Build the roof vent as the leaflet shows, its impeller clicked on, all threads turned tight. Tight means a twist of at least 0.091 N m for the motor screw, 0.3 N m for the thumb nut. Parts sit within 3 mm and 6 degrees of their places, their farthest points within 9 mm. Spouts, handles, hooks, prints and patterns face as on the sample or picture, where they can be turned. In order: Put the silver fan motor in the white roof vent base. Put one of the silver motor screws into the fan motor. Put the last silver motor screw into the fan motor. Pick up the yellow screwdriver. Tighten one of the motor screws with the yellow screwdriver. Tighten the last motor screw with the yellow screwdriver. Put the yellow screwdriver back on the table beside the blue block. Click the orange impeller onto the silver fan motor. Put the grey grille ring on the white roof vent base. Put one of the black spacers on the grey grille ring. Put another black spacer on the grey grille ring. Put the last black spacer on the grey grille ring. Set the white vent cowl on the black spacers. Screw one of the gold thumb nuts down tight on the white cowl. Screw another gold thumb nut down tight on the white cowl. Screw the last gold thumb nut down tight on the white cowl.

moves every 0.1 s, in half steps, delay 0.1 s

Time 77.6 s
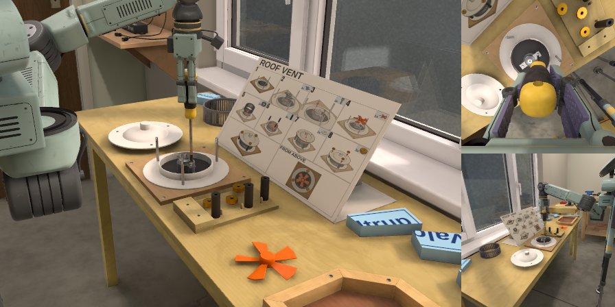C524 R474585529500600500489500401035e396553496

R501500497500390500500e501502502
R502502499500390500500e500500500
R502502499500392500500e499498498
R500500500500390500500e500500500
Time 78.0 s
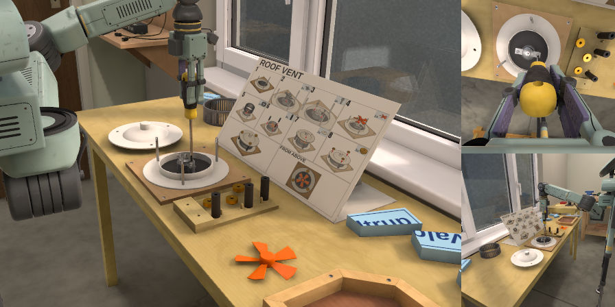C524 R475585529500600500573500431035e396553496

R500500500500390500500e501502502
R502500499500390500500e502498499
R502500499500390500500e502496499
R502500499500390500500e502498499
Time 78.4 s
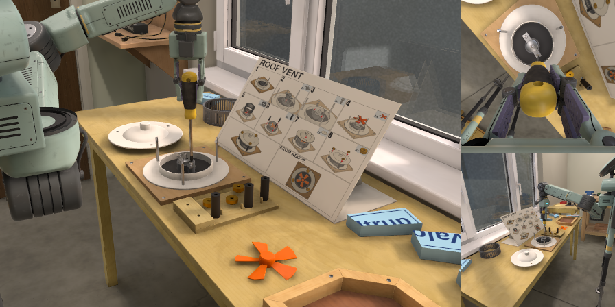C524 R475585529500600500600500506035e396553496

R502502499500396500500e501504502
R500508500500434500500
R500514500500484500500
R500510500500542500500
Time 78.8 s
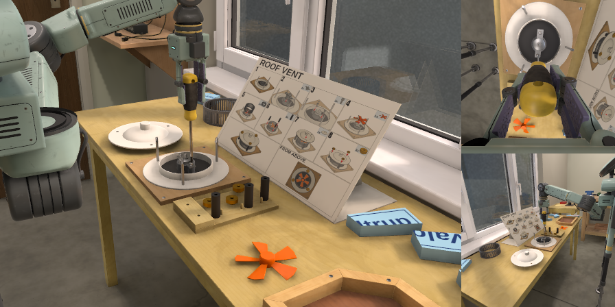C524 R475586529500600500580500560035e396553496

R500506500500586500500
R498506501500606500500e500514506
R498506501500612500500
R498506501500612500500e496506501
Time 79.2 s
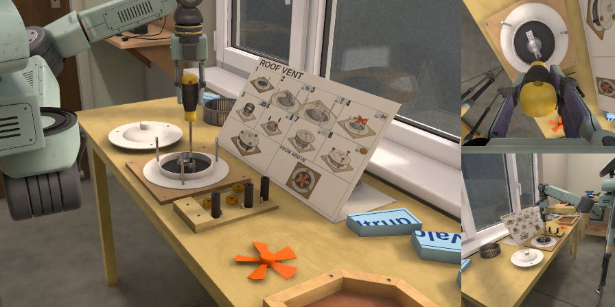C524 R475586529500600500600500504035e396556498

R499506503498612501500e497500499
R499506503498610501500e498506501
R499506503500612500500e496502499
R499506503500612500500
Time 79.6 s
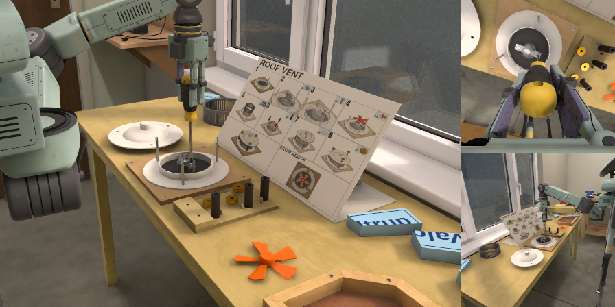C524 R475586529500600500571500429035e396557498

R499506503500612500500e497500499
R501506502500612500500e497502499
R501506502500610500500e497500499
R501506504500612500500e498502501
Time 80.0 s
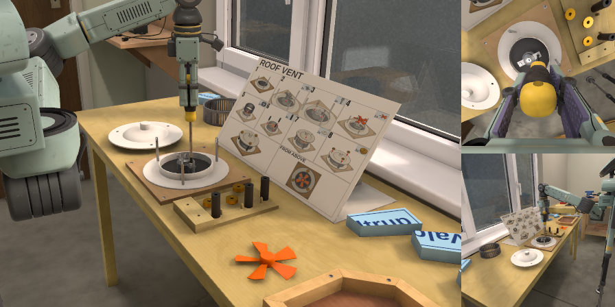C524 R474586529500600500497500400035e396557498

R501506504498612501500e501508504
R501506502500610500500e498502501
R501506502499610498500
R501506502499612498500e497500499
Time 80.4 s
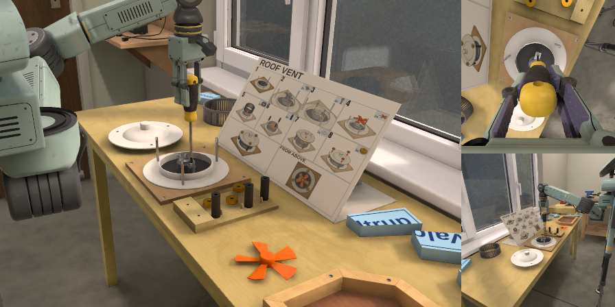C524 R475586530500600500425500434035e396557498

R503506501500612500500e500500500
R503506501500610500500e500500500
R503506501500610500500e500500500
R503506501500612500500
